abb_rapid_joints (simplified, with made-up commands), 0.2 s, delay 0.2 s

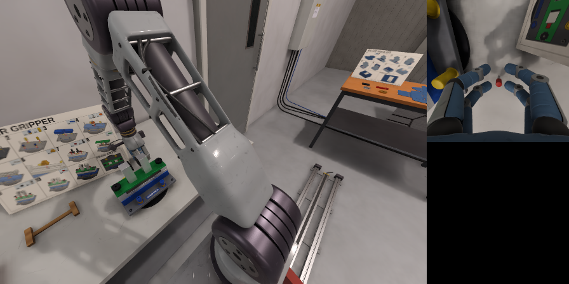R joints -2 40 102 0 39 2, 832 20 43, -1 0 -100, 100 1 -1, 24, tips 18 -20 147, 18 20 147, -18 20 147, -18 -20 147. Torso joints 435. Base. Camera 258 129 564, 51 -54 -66, -73 -69 0
MoveAbsJ [-2.2,39.7,102.2,-0.3,38.7,1.6], v10, fine, tool0;
g_MoveTo 23.7;
Set_thumb [18.4,-19.9,146.7];
Set_index [18.4,19.8,146.5];
Set_middle [-18.4,20.1,146.5];
Set_ring [-18.4,-19.8,146.5];
Set_torso [435.4];
Set_base [0.0,0.0,0.0];

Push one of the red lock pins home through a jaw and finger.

MoveAbsJ [-2.2,40.3,102.3,-0.3,38.1,1.6], v20, fine, tool0;
g_MoveTo 21.8;
Set_thumb [18.4,-17.9,146.7];
Set_index [18.4,17.8,146.5];
Set_middle [-18.4,18.1,146.5];
Set_ring [-18.4,-17.8,146.5];
Set_base [0.0,0.2,0.0];
